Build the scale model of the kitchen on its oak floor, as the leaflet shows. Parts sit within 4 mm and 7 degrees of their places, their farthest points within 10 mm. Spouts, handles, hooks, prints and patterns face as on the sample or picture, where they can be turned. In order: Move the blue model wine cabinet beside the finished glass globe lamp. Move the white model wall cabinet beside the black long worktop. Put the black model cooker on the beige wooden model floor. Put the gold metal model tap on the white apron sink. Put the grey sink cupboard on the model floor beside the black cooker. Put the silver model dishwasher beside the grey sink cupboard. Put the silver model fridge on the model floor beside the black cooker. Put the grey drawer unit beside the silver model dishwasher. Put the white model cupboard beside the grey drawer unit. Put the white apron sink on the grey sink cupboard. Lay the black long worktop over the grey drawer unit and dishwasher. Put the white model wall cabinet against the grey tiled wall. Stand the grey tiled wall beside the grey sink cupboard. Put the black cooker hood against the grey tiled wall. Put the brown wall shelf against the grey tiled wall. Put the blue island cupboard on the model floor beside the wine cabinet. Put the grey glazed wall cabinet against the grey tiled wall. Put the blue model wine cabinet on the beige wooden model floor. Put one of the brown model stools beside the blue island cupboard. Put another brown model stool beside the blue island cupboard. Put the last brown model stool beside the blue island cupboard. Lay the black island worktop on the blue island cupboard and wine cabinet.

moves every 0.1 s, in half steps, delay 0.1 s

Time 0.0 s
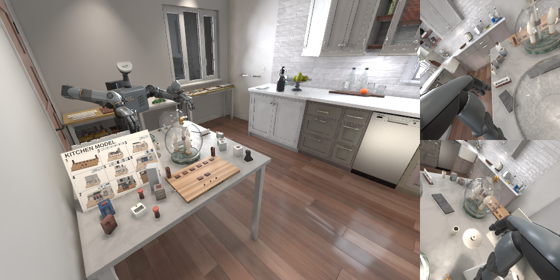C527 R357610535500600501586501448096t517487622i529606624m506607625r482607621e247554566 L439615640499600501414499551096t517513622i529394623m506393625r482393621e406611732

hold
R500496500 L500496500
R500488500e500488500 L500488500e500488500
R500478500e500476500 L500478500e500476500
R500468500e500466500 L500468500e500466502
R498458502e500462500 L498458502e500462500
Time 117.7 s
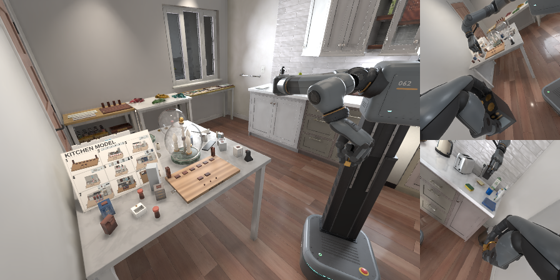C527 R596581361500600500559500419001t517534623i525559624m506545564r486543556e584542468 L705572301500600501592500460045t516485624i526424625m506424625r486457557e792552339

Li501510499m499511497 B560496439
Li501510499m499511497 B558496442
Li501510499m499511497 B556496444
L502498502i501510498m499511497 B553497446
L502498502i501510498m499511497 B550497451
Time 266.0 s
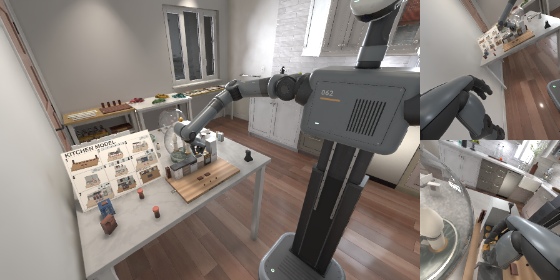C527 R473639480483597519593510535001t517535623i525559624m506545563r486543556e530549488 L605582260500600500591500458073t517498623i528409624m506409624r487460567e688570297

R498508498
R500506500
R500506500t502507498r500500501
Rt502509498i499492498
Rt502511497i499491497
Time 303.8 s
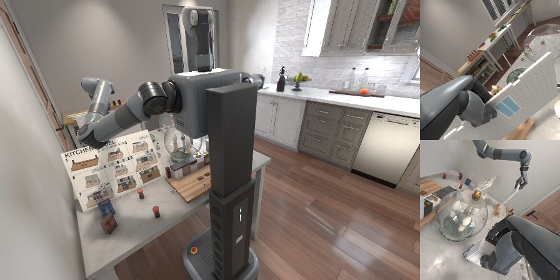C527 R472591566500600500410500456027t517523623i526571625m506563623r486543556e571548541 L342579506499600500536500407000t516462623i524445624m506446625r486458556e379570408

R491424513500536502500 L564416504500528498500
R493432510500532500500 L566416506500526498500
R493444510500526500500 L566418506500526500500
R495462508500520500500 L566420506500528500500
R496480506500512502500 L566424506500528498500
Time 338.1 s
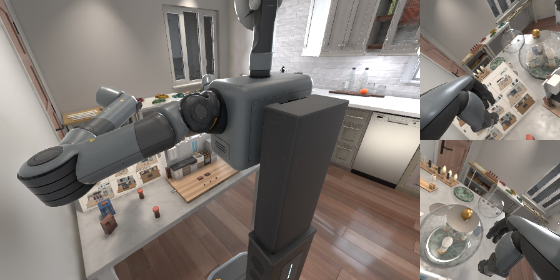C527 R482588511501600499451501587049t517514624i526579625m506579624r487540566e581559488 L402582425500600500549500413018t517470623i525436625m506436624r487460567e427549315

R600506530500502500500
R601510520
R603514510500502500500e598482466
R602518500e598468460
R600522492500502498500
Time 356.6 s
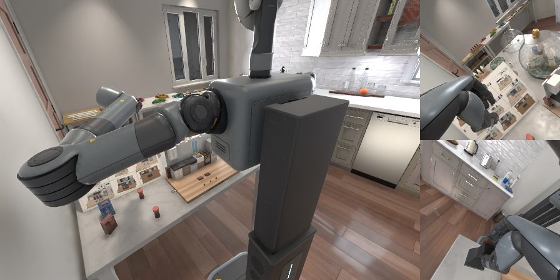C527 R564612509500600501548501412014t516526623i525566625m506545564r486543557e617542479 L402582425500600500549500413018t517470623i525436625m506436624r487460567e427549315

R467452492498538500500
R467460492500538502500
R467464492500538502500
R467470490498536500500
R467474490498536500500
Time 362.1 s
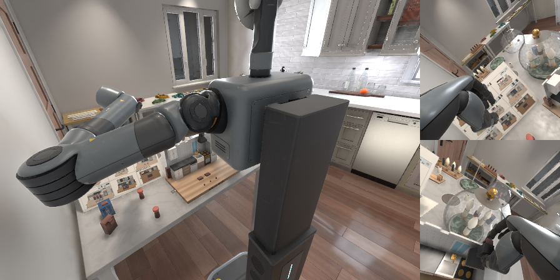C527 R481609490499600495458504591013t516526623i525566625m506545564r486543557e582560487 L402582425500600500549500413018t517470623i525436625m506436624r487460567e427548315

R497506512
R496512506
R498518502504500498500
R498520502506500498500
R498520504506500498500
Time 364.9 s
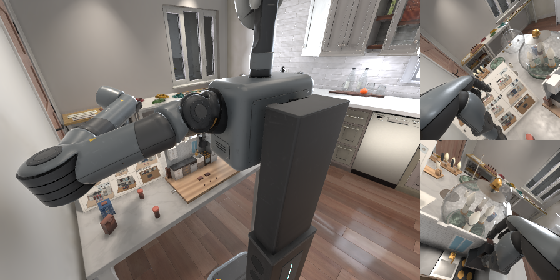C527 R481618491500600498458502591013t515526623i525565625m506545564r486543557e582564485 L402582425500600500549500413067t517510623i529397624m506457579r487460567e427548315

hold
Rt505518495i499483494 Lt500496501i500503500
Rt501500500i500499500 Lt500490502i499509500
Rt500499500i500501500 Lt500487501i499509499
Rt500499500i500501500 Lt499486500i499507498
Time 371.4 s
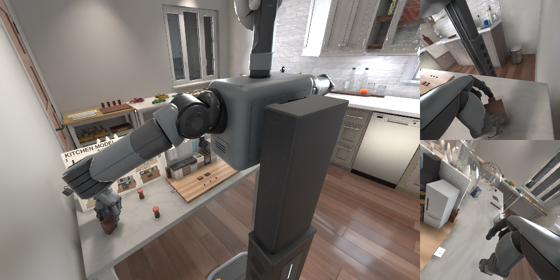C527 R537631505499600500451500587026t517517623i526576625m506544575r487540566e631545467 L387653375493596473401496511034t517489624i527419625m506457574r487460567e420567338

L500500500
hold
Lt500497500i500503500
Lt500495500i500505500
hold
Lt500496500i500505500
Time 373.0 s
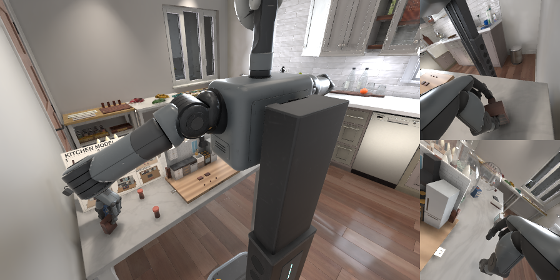C527 R537631505500600500451500587026t517517623i526576625m506544575r487540566e631545467 L387653375493596473401496511018t516479624i525431625m506456573r487460565e420567338

Lm500500497r500500497
Lm500500497r500500497
Lm500500497r500500497
L500496500
L500476500m500500497r500499497
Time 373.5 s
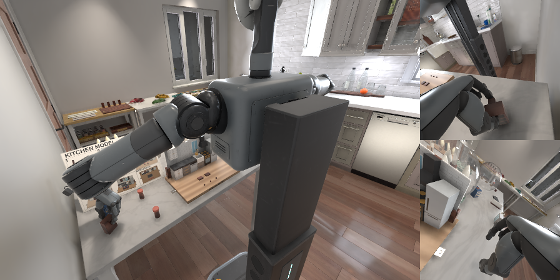C527 R537631505499600500451500587026t517517623i526576625m506544575r487540566e631545467 L387653375493596473401496511018t515478623i525432625m506456568r487460560e420567338

L502452502
L502428504
L499412508500498500500t505481496m500499498r500499499
L495400516500494500500e485432489
L491396523502490502500e484422495
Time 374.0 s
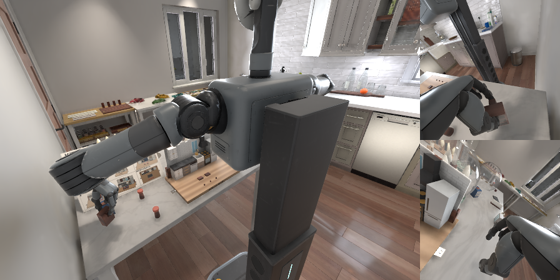C527 R537631505500600500451500587026t517517623i526576625m506544575r487540566e631545467 L387638376492596473401495510018t515478624i525432625m506456565r487458557e419559333

L488396533504486502500e488438501
L487400543504482500500e492456506
L485404551504478502500e487456521
L484410559506474502500e489468523
L484420565508470501500e491486523
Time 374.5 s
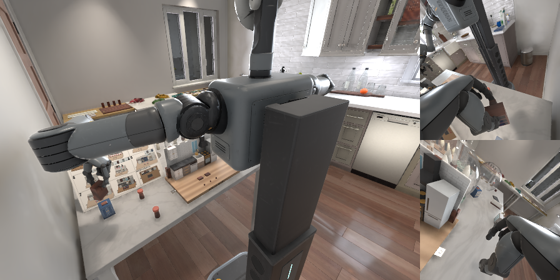C527 R537631505500600500451500587026t517517623i526576625m506544575r487540566e631545467 L384610386494597475400493495018t516478624i525431625m506455564r487458557e415543335

L486432569508468503500
L488442569508466503500
L492450567508466501500
L496458564508466501500
L498464560506466502500
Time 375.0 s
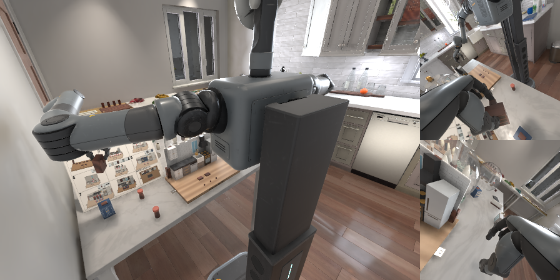C527 R537631505500600500451500587026t517517623i526576625m506544575r487540566e631545467 L380592405498598480407491465018t516478624i525431625m506455564r487458557e412542342

L502470558506466502500
L504474558508466501500
L507476556508466501500
L509480554506466502500
L513484551506466502500
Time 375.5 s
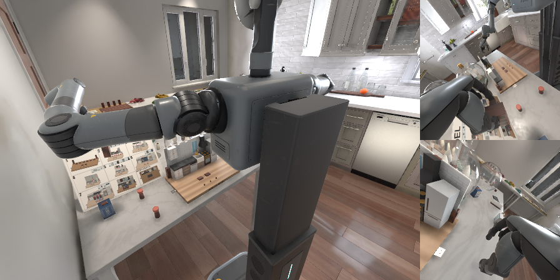C527 R537631505500600500451500587026t517517623i526576625m506544575r487540566e631545467 L381584422502599486423493436018t516478624i525431625m506455564r487458557e411542346

L517486549506468500500
L519486547506466500500
L521488545506466500500
L523492543506466498500
L527492540506466498500
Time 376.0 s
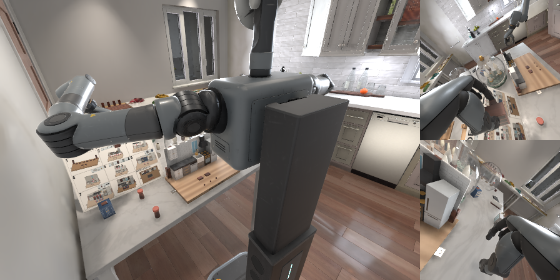C527 R537631505500600500451500587026t517517623i526576625m506544575r487540566e631545467 L385580436505599491448495415018t516478624i525431625m506455564r487458557e412541345

L529492540506466498500
L530496538504466498500
L534498536504466498500
L538496534504466498500
L540498532504466496500
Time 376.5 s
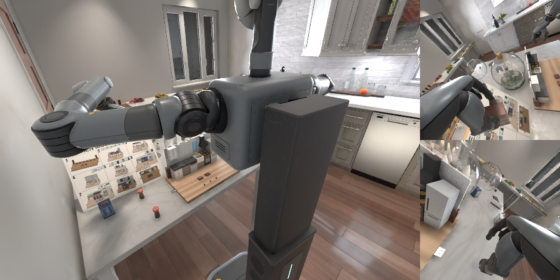C527 R537631505500600500451500587026t517517623i526576625m506544575r487540566e631545467 L393579447509600498478500402018t516478624i525431625m506455564r487458557e412539342

L542500529504466496500
L546502527504466494500
L548502525504466494500
L552502523504466494500
L554504523504466494500
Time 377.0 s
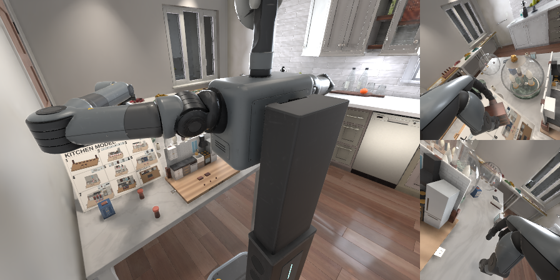C527 R537631505500600500451500587026t517517623i526576625m506544575r487540566e631545467 L405579455513599504511502401018t516478624i525431625m506455564r487458557e413536340

L555506521502466494500
L559508518501466492500
L561510516501466492500
L565512512501466492500
L567514510501466490500
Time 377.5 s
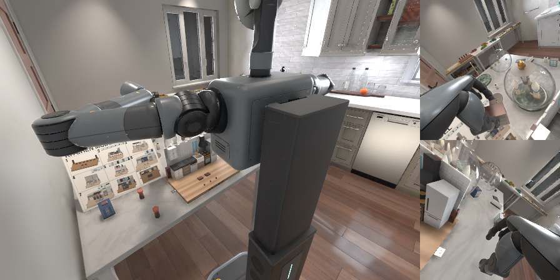C527 R537631505500600500451500587026t517517623i526576625m506544575r487540566e631545467 L421581461516598510542502409018t516478624i525431625m506455564r487458557e412540343

L571518510499466490500
L575522507499466490500
L576530505499466490500
L576546501499468492500
L572560497499472492500
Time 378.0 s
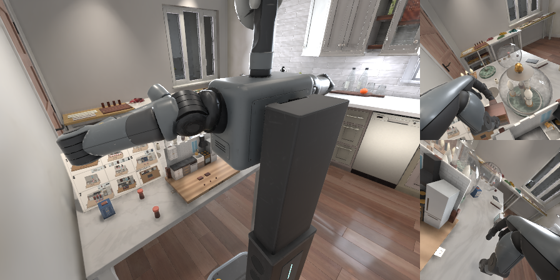C527 R537631505500600500451500587026t517517623i526576625m506544575r487540566e631545467 L441586463520597516569498428018t516478624i525431625m506455564r487458557e412554354

L546572497500484494500
L518576499500494498500e512534503
L502564500e508520496
L498544498e505512492
L498528498
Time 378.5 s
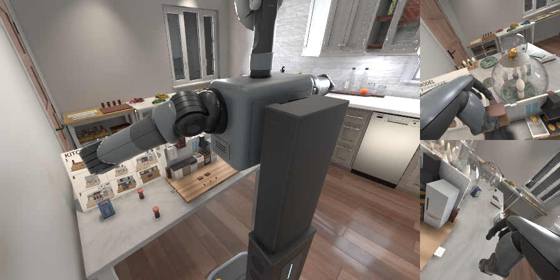C527 R537631505499600500451500587026t517517623i526576625m506544575r487540566e631545467 L452604463521596519578495438018t516478624i525431625m506455564r487458557e415567360

L500516500
L502508500
L502504500
L500502500
hold
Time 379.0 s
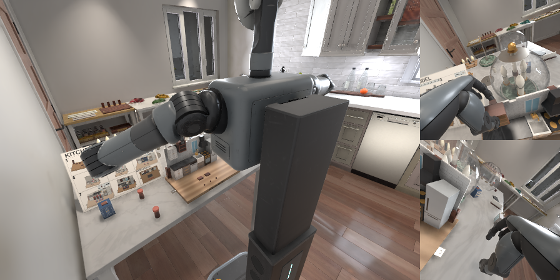C527 R537631505499600500451500587026t517517623i526576625m506544575r487540566e631545467 L452609463521596519578495438018t516478624i525431625m506455564r487458557e416568359

hold
L490502507496500496500t505480495i498520494r500499500
L481502513492500493500t505479495i498521493
L483500513494500492500
L489498509
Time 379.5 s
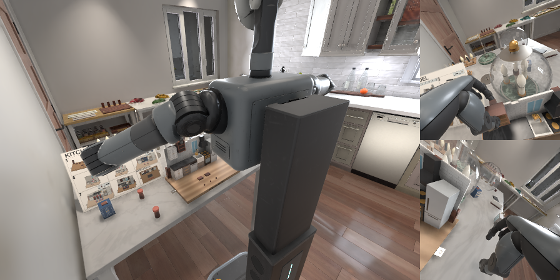C527 R537631505499600500451500587026t517517623i526576625m506544575r487540566e631545467 L449609465524596515578490438018t517478624i525432625m506455564r486457557e416568360

L492502506498500498500
L492506506500500500500
L492512504
L494518504
L494522504502498504500i498517494
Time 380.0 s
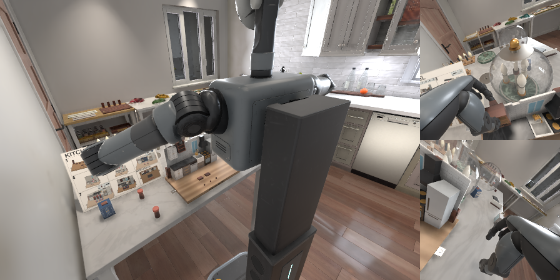C527 R537630504499600500451500587026t517517623i526576625m506544575r487540566e631545467 L449611465526595515577489437020t516481624i525435624m506455564r486457557e416568360

L496526502
L496524502
L494522504t503475494
hold
hold
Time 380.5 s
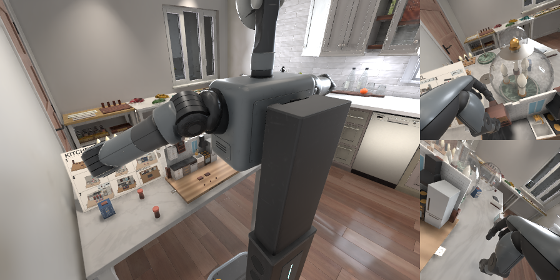C527 R538630504499600500451499587026t517517623i526576625m506544575r487540566e631545467 L448612465525595516577490437020t515482624i525436624m506455564r486457557e416569360

L492508506494500498500t504471493i499519493
L491496511492502497500t505463488i498527488
L491496513t505462488i498528487
L491498511t506461487
L493504508i498525488
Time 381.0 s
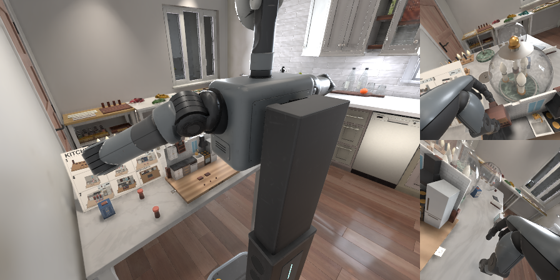C527 R537631505499600500451500587026t517517623i526576625m506544575r487540566e631545467 L448612466527595512576486437020t514483624i525438623m506455564r486457557e416568361

L493510508
L491516509500500500500
L491522509
L492522506
L492522506
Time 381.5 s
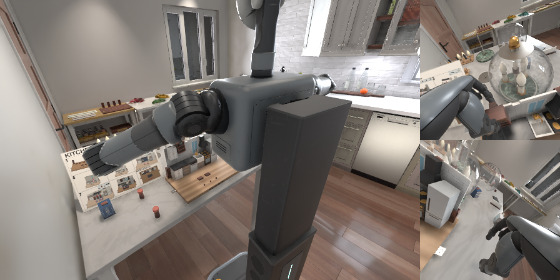C527 R538630504499600500451499587026t517517623i526576625m506544575r487540566e631545467 L448612466528595513576486437020t514484623i525439623m506455564r486457557e416568361

hold
hold
L494518506495500508500
L498518504489500513500
L498522504491500511500
R496502506 L496528504
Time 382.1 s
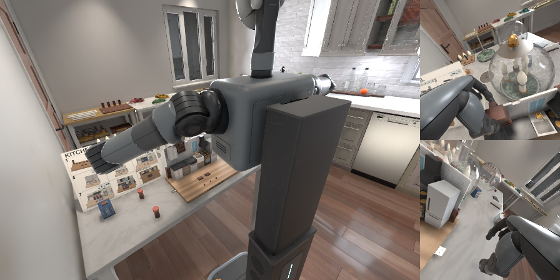C527 R538630504499600500451499587026t517517623i526576625m506544575r487540566e631545467 L448612466524597509577487437020t514484623i525438623m506455564r486457557e416569364

L496532502e502504502
L496536502
hold
L494534504496500502500
hold
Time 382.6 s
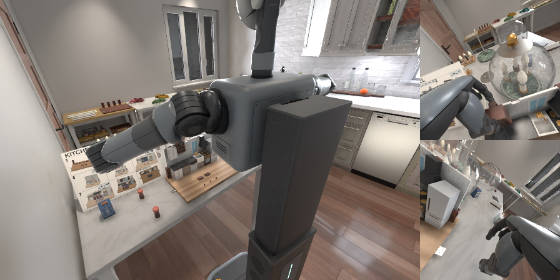C527 R538630504499600500451499587026t517517623i526576625m506544575r487540566e631545467 L448613466522597509577488437020t514484623i525439623m506455564r486457557e416569365

hold
L496520502498498500500
L498508500498496498500
L498500502496498500500
L500494502492500504500
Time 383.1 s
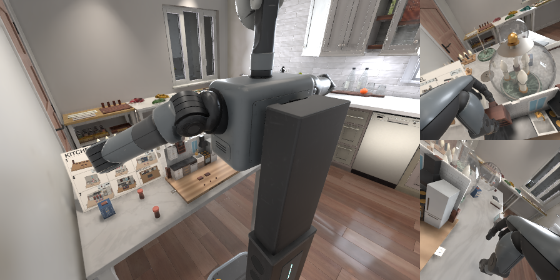C527 R537631505499600500451500587026t517517623i526576625m506544575r487540566e631545467 L449613466523597508578487438020t513483623i525438623m506455564r486457557e416569365

L500492502488500507500
L500492504488500507500i498527487
L498492504492502506500t507462489
L498494502
hold
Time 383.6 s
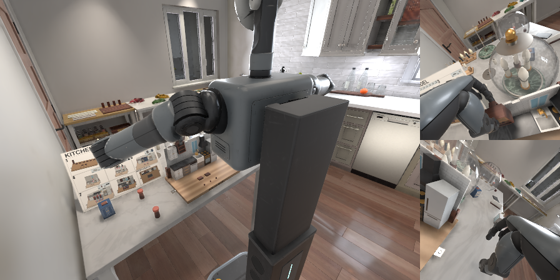C527 R537631505499600500451500587026t517517623i526576625m506544575r487540566e631545467 L449612466518598499578485439019t513482624i525437623m506455564r486457557e416568370

L498494502500500500500
hold
L498496502
L500500502
L504508502
L502516502
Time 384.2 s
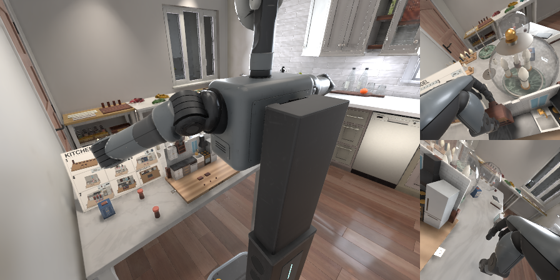C527 R537630505499600500451500587026t517517623i526576625m506544575r487540566e631545467 L449612466518598500578485440019t513482624i525437623m506455564r486457557e416568370

L502522502
L502530502498500500500
L500536502t508461487i498526488
L500536502
hold
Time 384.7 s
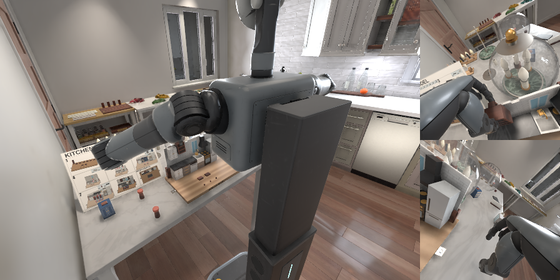C527 R537630504499600500451499587026t517517623i526576625m506544575r487540566e631545468 L449613466518598502579487440019t511482623i525438623m506455564r486457557e417569370

hold
L500542500
L500546500
L500544500
hold
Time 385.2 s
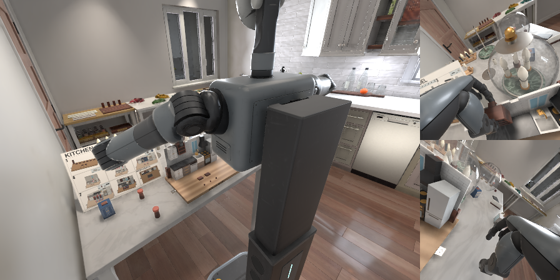C527 R538630504499600500451499587026t517517623i526576625m506544575r487540566e631545467 L449614466518598502579486440019t512483623i525438622m506455564r486457557e417570370

hold
hold
L498542498
L498548500
L498548498
hold
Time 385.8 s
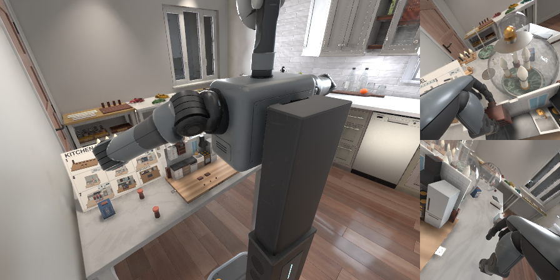C527 R538630504499600500451499587026t517517623i526576625m506544575r487540566e631545467 L449615467518598502579487440020t512483623i525439622m506455564r486457557e417570370

hold
L496542494
L492538493e497498488
L492540493
L492544493
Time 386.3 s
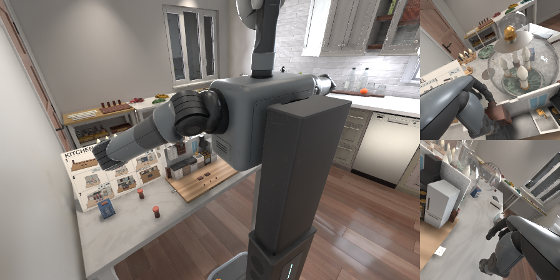C527 R538630504499600500451499587026t517517623i526576625m506544575r487540566e631545467 L449615467518598502578486439020t512484623i525439622m506455564r486457557e417570369

L492546495
L494548494
hold
R492504506
L494548494
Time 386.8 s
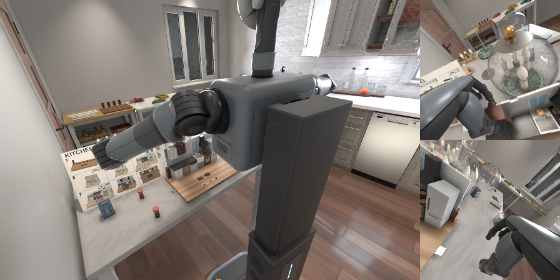C527 R538630504499600500451499587026t517517623i526576625m506544575r487540566e631545467 L449615467518598502578487439020t512484623i525439622m506455564r486457557e417569369

hold
L494546494
L492528493
L492512493
L492510495
hold
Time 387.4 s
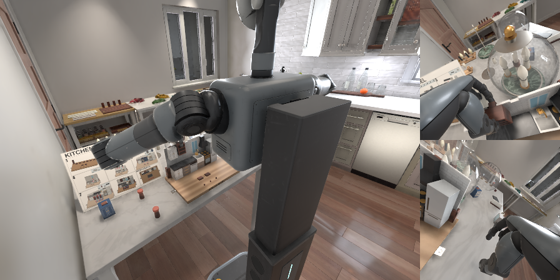C527 R538631505499600500451500587026t517517623i526576625m506544575r487540566e631545467 L449615466519598501578486440020t512483623i525439622m506455564r486457557e416569369

hold
hold
L490512493
hold
L490512493
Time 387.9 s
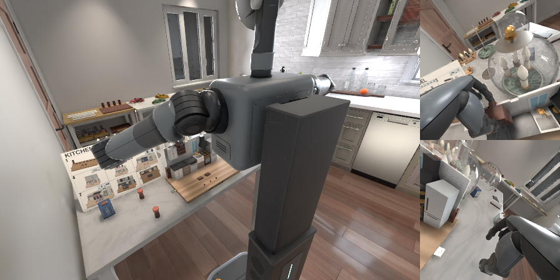C527 R538631505499600500451500587026t517517623i526576625m506544575r487540566e631545467 L449615466518598501578486439020t512483623i525438623m506455564r486457557e416569369

hold
hold
hold
L487512491
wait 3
L492520495
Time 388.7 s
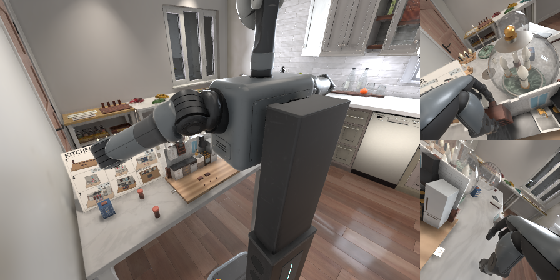C527 R538631505499600500451500587026t517517623i526576625m506544575r487540566e631545467 L449615466518598501578486439020t513483623i525438623m506455564r486457557e416569368

L494530496
L494538496
L494546494
L494546494
hold
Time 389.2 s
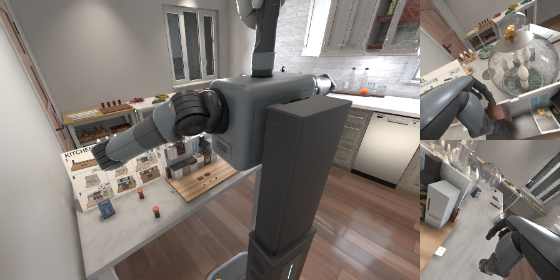C527 R538630504499600500451499587026t517517623i526576625m506544575r487540566e631545468 L449615466518598502578487439020t512483623i525439622m506455564r486457557e417570369

L494544494
R496502504
L496544494
R494502506
R492502506 L492546495
L492548493
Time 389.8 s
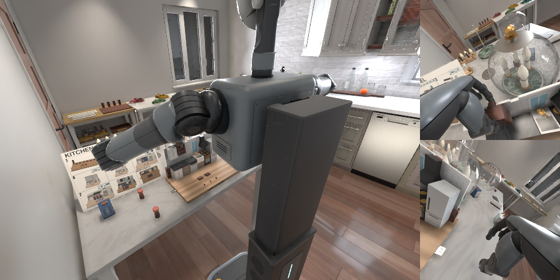C527 R538630504499600500451499587026t517517623i526576625m506544575r487540566e631545467 L449616466518598502579487440020t512483623i525439622m506455564r486457557e417570369

L494548492
L496544496
hold
hold
hold
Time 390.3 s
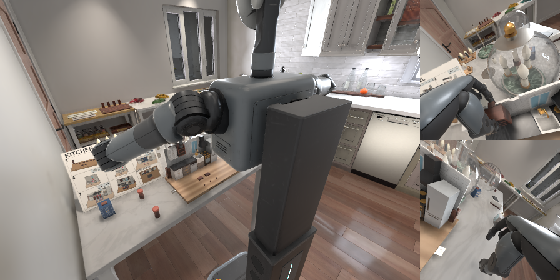C527 R538630504499600500451499587026t517517623i526576625m506544575r487540566e631545467 L449617466518598502579487440020t512484623i525439622m506455564r486457557e417570369

L496546496
L496550494
L496550494
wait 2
Lt507464491i499516494
Lt505477497i500504501m500503510
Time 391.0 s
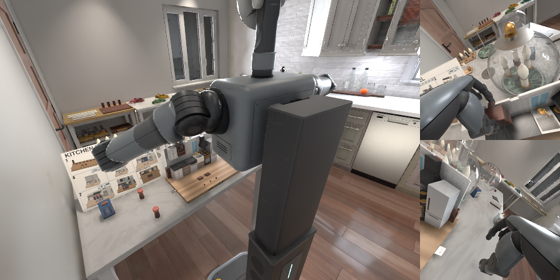C527 R538630504499600500451499587026t517517623i526576625m506544575r487540566e631545467 L449617466518598502578487439020t512484623i525439621m506455564r486457557e417570369

Lt504496502i501485506m500493539r500501503
Lt504516502i503466504m500459557r500502506
L494530498t502525499i503468501m500442552r500501507
Lt503523498i502476498m500437539r500501506
Lt502517496i501487497m500429525r500501505
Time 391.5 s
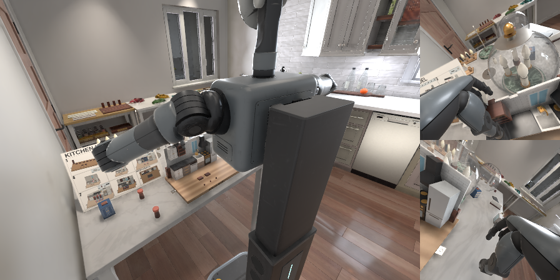C527 R539630503499600501451499587026t517517623i526576625m506544575r487540566e631545467 L450616465515599503579489439050t515501625i528405627m506463605r487459563e417571369

Lt501509498i501491497m500422515
Lm500415510
L487510513498500498500t500490501i499506500m500417510
Lt500484502i499510501m500417510
Lt500487501i499509500m500419504
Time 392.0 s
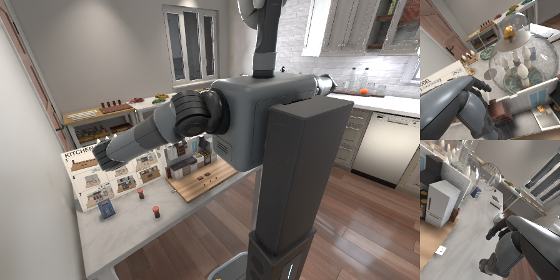C527 R538630504499600500451499587026t517517623i526576625m506544575r487540566e631545467 L450613465513599503579492439065t517507623i528401625m506448619r487460567e417570369

Li499506499m500430501
Lm500432502
Lm500434501
Lt500495500i499505500m500442503
L481518515500500496500t500501500i500499500m500436500
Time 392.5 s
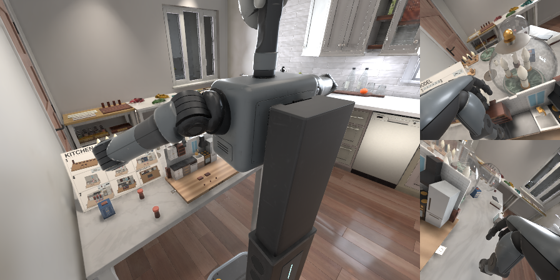C527 R538630503499600501451499587026t517517623i526576625m506544575r487540566e631545467 L451613464514599503579491439055t517497624i528410624m506442618r487460567e417570370

L485496517502500496500t500505500i500495500m500435500
L483488517t500506500
L493500510m500485497
L500496500502500498500m500518504
L506496494502500500500m500523505
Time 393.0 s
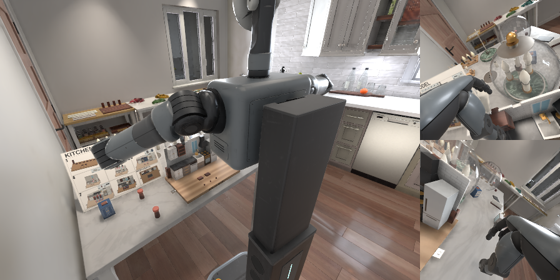C527 R536631506500600500451500587026t517517623i526576625m506544575r487540566e631545467 L448612468516599504579490439089t517501624i528406624m506384621r487460567e417569370

L506498494m500517502
hold
L500482498500500502500m500503500
L505454490500500506500
L503428482501500508500e486470501
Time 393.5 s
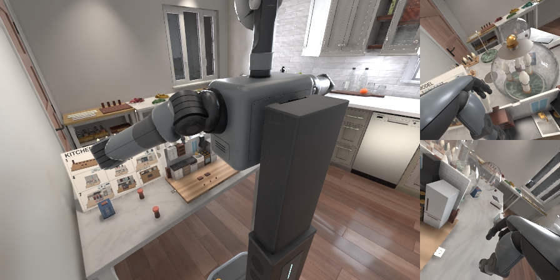C527 R537631505500600500451500587026t517517623i526576625m506544575r487540566e631544467 L449608466514599504579491439079t517501624i528406624m506405624r487460567e416569369

L493414478500502504500
L476410473500502502500
L458412465500504502500
L443424453500504502500
L432438444500506504500
